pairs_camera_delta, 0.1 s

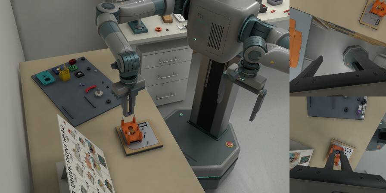R -69 66 1318, -4 74 67, 83 -35 44, 20. L 343 43 1177, -4 75 66, -74 -46 49, 128. Base. Camera 1043, 4 -75 -66

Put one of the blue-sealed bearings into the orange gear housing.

R: position x=+3 y=+17 z=+0 rotation rx=-0.6 ry=-0.6 rz=-0.4 grip=-20 | L: position x=-1 y=+0 z=+0 rotation rx=-0.1 ry=+0.0 rz=+0.0 | base forward=+0 left=+0 turn_left=+0.0
